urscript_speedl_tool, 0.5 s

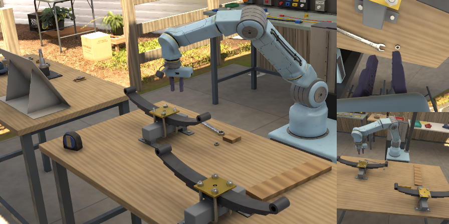R -23 657 1892, -1 100 0, -93 -1 36, 26. Camera 824, -3 37 93, 100 7 0

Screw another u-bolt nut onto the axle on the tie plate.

speedl(in_tool([-0.136, -0.001, 0.044, 0.00, 0.00, -1.55]), a=5)
rq_move(163)
